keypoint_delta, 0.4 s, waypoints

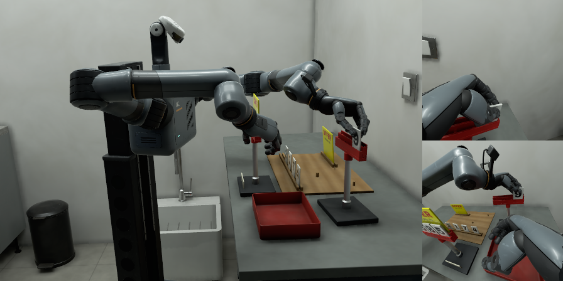R 118 298 1088, -13 70 70, 99 15 3, 40, tips 17 18 124, 26 75 125, 6 75 124, -15 75 121. L 380 270 1040, 13 67 -73, -99 13 -7, 2, tips 17 -36 123, 24 -55 125, 6 -54 124, -13 -51 121. Base. Camera 1384, -1 26 97, 100 5 0

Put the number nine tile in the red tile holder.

R500500500505501500496499500t500501500i500499500m500499500r500499500 L501501500488502500511500501t500505500i501494500m500492500r499486500 B500500500
